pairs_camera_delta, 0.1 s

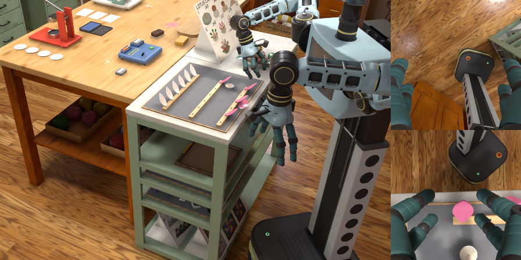R 261 -247 1961, 36 85 39, -45 53 -72, 50, tips 19 -33 131, 19 33 131, -19 33 131, -19 -33 131. L 197 36 1198, -3 81 59, -48 -53 70, 112, tips 19 66 131, 19 -66 131, -19 -66 131, -19 66 131. Base. Camera 1918, 3 -81 -59

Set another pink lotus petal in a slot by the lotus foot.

R: position x=-4 y=+19 z=-3 rotation rx=-0.5 ry=-0.9 rz=-0.8 grip=+1 thumb thumb_x=+0 thumb_y=+0 thumb_z=+0 index index_x=+0 index_y=+0 index_z=+0 middle middle_x=+0 middle_y=+0 middle_z=+0 ring ring_x=+0 ring_y=+0 ring_z=+0 | L: position x=+0 y=+0 z=+0 | base forward=+0 left=+0 turn_left=+0.0
